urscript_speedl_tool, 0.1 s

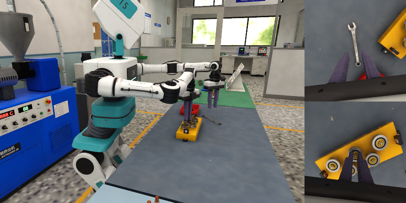R 206 421 1101, 0 100 0, 82 0 57, 12. L 392 396 1248, 0 100 0, -91 0 -42, 34. Base. Camera 497, 0 28 96, 100 0 0

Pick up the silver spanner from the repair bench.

speedl(in_tool([0.000, 0.000, 0.000, -0.02, -0.01, 1.40]), a=5) # right
rq_move(255) # right
speedl(in_tool([0.000, 0.000, 0.000, 0.00, 0.00, 0.00]), a=5) # left
rq_move(187) # left
set_base([0.000, 0.000, 0.00])
